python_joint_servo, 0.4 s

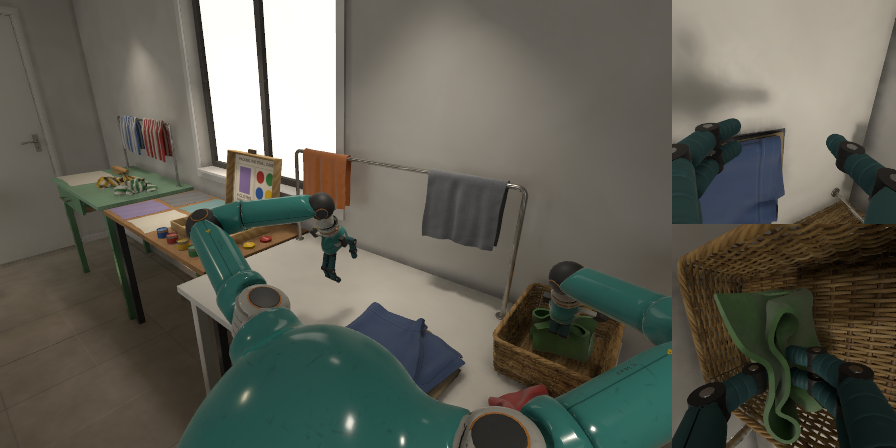R joints 129 66 -98 91 77 -59 -120, 700 -205 114, 57 -1 -82, -82 0 -57, 4, tips 0 -12 144, 12 9 145, -12 9 145. L joints 114 108 -66 125 95 -79 -133, 482 342 182, 42 1 -91, 91 0 42, 79, tips 0 49 145, 12 -48 146, -12 -48 146. Torso joints 360. Base. Camera -268 -280 695, 70 61 -36, 66 -75 0
right.servo_j([2.246, 1.157, -1.706, 1.587, 1.343, -1.024, -2.091])
right.gripper.move(0.004)
right.move_thumb(0.000, -0.012, 0.144)
right.move_index(0.012, 0.009, 0.145)
right.move_middle(-0.012, 0.009, 0.145)
left.servo_j([1.987, 1.883, -1.147, 2.186, 1.653, -1.379, -2.315])
left.gripper.move(0.079)
left.move_thumb(0.000, 0.049, 0.145)
left.move_index(0.012, -0.048, 0.146)
left.move_middle(-0.012, -0.048, 0.146)
torso.move(0.360)
base.move(0.000, 0.000, 0.000)

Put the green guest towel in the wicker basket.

right.servo_j([2.215, 1.182, -1.711, 1.670, 1.354, -1.046, -2.053])
right.gripper.move(0.000)
right.move_thumb(0.000, 0.016, 0.127)
right.move_index(0.012, -0.012, 0.134)
right.move_middle(-0.012, -0.012, 0.134)
left.gripper.move(0.080)
left.move_thumb(0.000, 0.050, 0.145)
